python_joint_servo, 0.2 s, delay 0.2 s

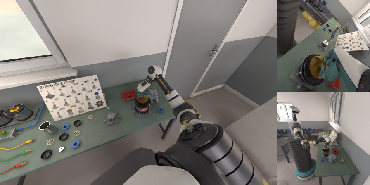R joints 24 42 93 80 -103 -64, 444 -359 170, 0 0 -100, 19 98 0, 2, tips 18 35 105, 18 60 105, 6 43 72, -10 40 64, -22 39 58. Torso joints 412. Base. Head -35 45. Camera 61 -52 716, 57 -40 -71, -57 -82 0
arm.servo_j([0.417, 0.729, 1.621, 1.391, -1.799, -1.122])
arm.gripper.move(0.002)
arm.move_thumb(0.018, 0.035, 0.105)
arm.move_index(0.018, 0.060, 0.105)
arm.move_middle(0.006, 0.043, 0.072)
arm.move_ring(-0.010, 0.040, 0.064)
arm.move_little(-0.022, 0.039, 0.058)
torso.move(0.412)
base.move(0.000, 0.000, 0.000)
head.move(-0.611, 0.786)

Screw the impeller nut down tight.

arm.servo_j([0.278, 0.824, 1.760, 1.377, -1.546, -0.828])
arm.gripper.move(0.000)
arm.move_thumb(0.020, 0.052, 0.096)
arm.move_index(0.021, 0.046, 0.098)
arm.move_middle(0.007, 0.043, 0.067)
arm.move_ring(-0.010, 0.040, 0.059)
arm.move_little(-0.020, 0.040, 0.055)
